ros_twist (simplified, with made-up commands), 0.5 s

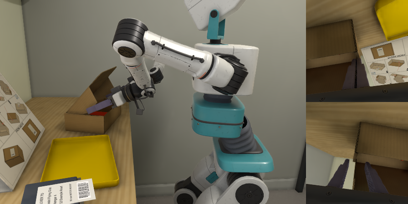R 548 -160 903, 89 1 -45, -2 100 -2, 46. L 554 86 900, 89 -1 -45, 2 100 2, 2. Base. Camera 181 967 1201, 12 -96 -27, -99 -14 3

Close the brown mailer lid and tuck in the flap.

right_twist: {linear: {x: -0.064, y: -0.110, z: 0.067}, angular: {x: -0.11, y: 0.56, z: 0.12}}
right_gripper: {position: 0.046}
left_twist: {linear: {x: 0.000, y: 0.000, z: 0.000}, angular: {x: 0.00, y: 0.00, z: 0.00}}
left_gripper: {position: 0.000}
cmd_vel: {linear: {x: 0.000, y: 0.000}, angular: {z: 0.000}}
